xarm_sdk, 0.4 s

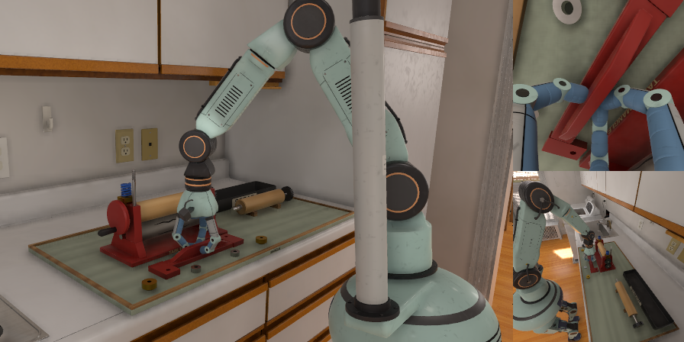R 352 209 25, 0 0 -100, 100 0 0, 7, tips 0 -20 133, 5 5 132, -6 5 132. Base. Camera -379 868 426, 63 -75 -21, -76 -65 4
arm.set_servo_cartesian([352.3, 209.1, 24.6, -179.8, -0.1, 90.2])
arm.set_gripper_position(44)
arm.move_thumb(0.0, -20.1, 133.0)
arm.move_index(4.8, 5.2, 132.3)
arm.move_middle(-6.0, 5.3, 131.9)
base.move(0.0, 0.0, 0.0)

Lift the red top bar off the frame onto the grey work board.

arm.set_servo_cartesian([352.3, 209.2, 23.6, -179.7, -0.1, 90.2])
arm.set_gripper_position(54)
arm.move_thumb(0.0, -22.3, 133.1)
arm.move_index(6.9, 6.2, 132.3)
arm.move_middle(-8.0, 6.3, 131.9)
